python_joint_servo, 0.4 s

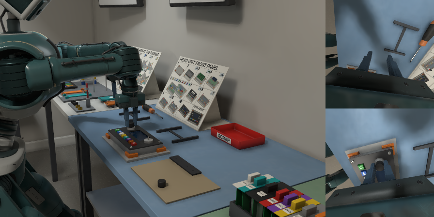R joints 94 -11 -107 74 -81 74 -19, 409 132 65, 1 0 -100, 98 20 1, 23. L joints 69 73 -66 113 86 -96 -37, 402 351 130, 0 1 -100, 97 25 0, 43. Torso joints 382. Base. Camera 180 -1195 507, 25 93 -27, 96 -26 0
right.servo_j([1.638, -0.184, -1.869, 1.287, -1.419, 1.288, -0.336])
right.gripper.move(0.023)
left.servo_j([1.212, 1.268, -1.151, 1.964, 1.496, -1.684, -0.646])
left.gripper.move(0.043)
torso.move(0.382)
base.move(0.000, 0.000, 0.000)

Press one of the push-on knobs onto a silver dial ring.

right.servo_j([1.639, -0.179, -1.870, 1.297, -1.422, 1.285, -0.331])
right.gripper.move(0.038)
left.servo_j([1.213, 1.268, -1.151, 1.964, 1.496, -1.685, -0.645])
